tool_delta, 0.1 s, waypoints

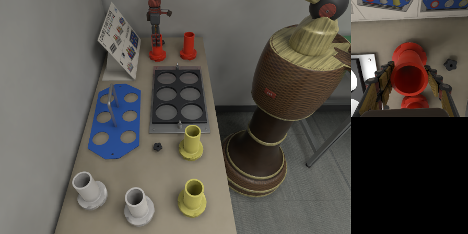R -107 772 1244, 0 100 0, -2 0 100, 64. Base. Camera 895, 1 77 64, 100 -1 0

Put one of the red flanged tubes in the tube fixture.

R500499488501501499491
